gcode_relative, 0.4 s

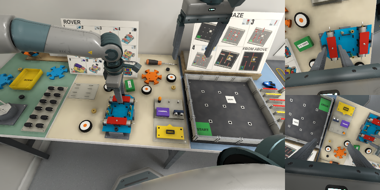R 465 -300 294, -1 0 -100, 17 99 0, 110. L 509 -26 83, 1 0 -100, -94 34 0, 41. Base. Camera 126 -22 588, 57 -16 -80, -27 -96 0

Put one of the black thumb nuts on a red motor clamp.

T1 G91 G1 X71.5 Y-15.7 Z-75.4 A0.0 B0.0 C-22.1 S46.1
T2 G91 G1 X23.9 Y46.2 Z39.5
